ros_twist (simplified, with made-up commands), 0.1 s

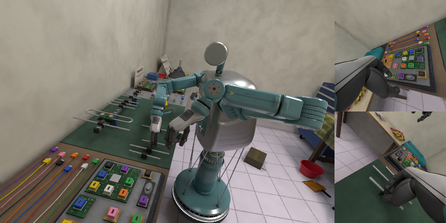R 443 196 821, 0 0 -100, 19 98 0, 12, tips 15 33 124, 23 60 125, 6 60 124. L 385 471 1016, 0 0 -100, -86 -50 0, 21, tips 15 -22 124, 15 -72 125, 7 -43 74. Base. Camera 490 955 1376, -11 -89 -44, -99 5 14

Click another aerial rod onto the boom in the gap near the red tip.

right_twist: {linear: {x: 0.056, y: -0.182, z: 0.085}, angular: {x: 0.00, y: 0.00, z: 0.00}}
right_gripper: {position: 0.000}
right_thumb: {thumb_x: 0.000, thumb_y: 0.000, thumb_z: 0.000}
right_index: {index_x: 0.000, index_y: 0.000, index_z: 0.000}
right_middle: {middle_x: 0.000, middle_y: 0.000, middle_z: 0.000}
left_twist: {linear: {x: 0.000, y: 0.000, z: 0.000}, angular: {x: 0.00, y: 0.00, z: 0.00}}
left_gripper: {position: 0.021}
left_thumb: {thumb_x: 0.000, thumb_y: 0.000, thumb_z: 0.000}
left_index: {index_x: 0.000, index_y: 0.000, index_z: 0.000}
left_middle: {middle_x: 0.000, middle_y: 0.000, middle_z: 0.000}
cmd_vel: {linear: {x: 0.000, y: 0.000}, angular: {z: 0.00}}
